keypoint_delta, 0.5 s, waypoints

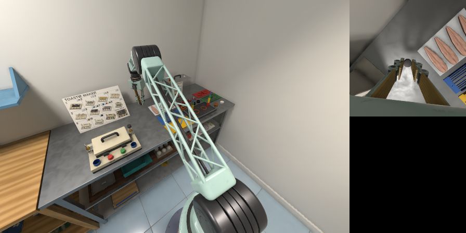R -343 653 1003, -1 100 1, 96 1 -30, 29. Base. Camera 743, 0 65 76, 100 0 0

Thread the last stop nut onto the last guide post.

R458419403509500464493499531 B500500500
